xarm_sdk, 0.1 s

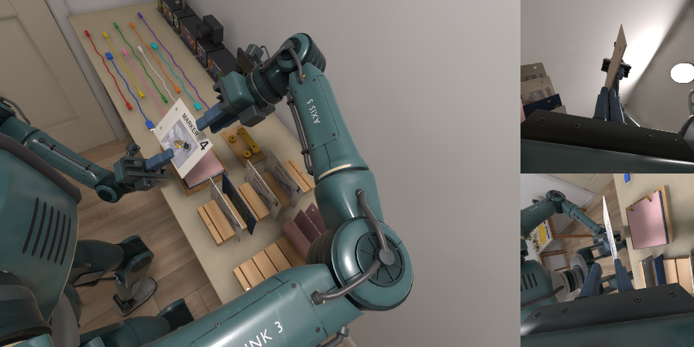R 401 39 272, -56 40 -72, 76 -10 -64, 26. L 331 93 166, 64 -42 64, -68 7 73, 1. Base. Camera 209 -249 665, 43 31 -85, 74 -65 14
right.set_servo_cartesian([401.3, 38.6, 271.8, -138.4, -14.5, 70.0])
right.set_gripper_position(201)
left.set_servo_cartesian([330.8, 93.2, 165.8, 48.5, -13.9, 69.0])
left.set_gripper_position(6)
base.move(0.0, 0.0, 0.0)

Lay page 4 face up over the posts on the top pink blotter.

right.set_servo_cartesian([401.9, 39.1, 272.1, -138.4, -14.5, 70.1])
left.set_servo_cartesian([335.4, 95.1, 153.5, 56.3, -11.1, 67.3])
left.set_gripper_position(0)
